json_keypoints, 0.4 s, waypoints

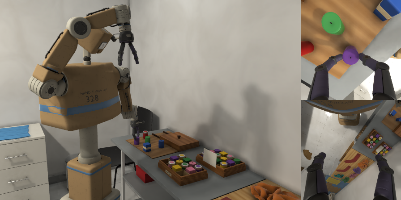R 239 57 709, 14 0 -99, 0 100 0, 126, tips 0 -74 146, 0 74 147. L -92 640 65, 14 3 -99, 21 -98 0, 38, tips 0 27 146, 0 -27 146. Base. Camera 947 -972 781, -48 85 -21, 87 50 1
{"right": {"points": [222.2, 57.3, 827.7, 238.7, -15.6, 708.8, 238.7, 130.5, 709.0], "thumb": [0.0, -74.4, 146.1], "index": [0.0, 73.6, 146.7]}, "left": {"points": [-108.1, 636.8, 183.6, -85.8, 612.1, 64.7, -97.6, 668.5, 64.8], "thumb": [0.0, 27.1, 145.9], "index": [0.0, -27.0, 146.3]}, "base": [0.0, 0.0, 0.000]}

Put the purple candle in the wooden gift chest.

{"right": {"points": [222.2, 56.9, 827.8, 238.7, -15.9, 708.8, 238.6, 130.2, 709.1]}, "left": {"points": [-108.9, 637.3, 220.1, -88.1, 620.0, 101.3, -96.8, 661.6, 101.3], "thumb": [0.0, 4.1, 137.9], "index": [0.0, 4.5, 133.8]}, "base": [0.2, 0.0, 0.000]}
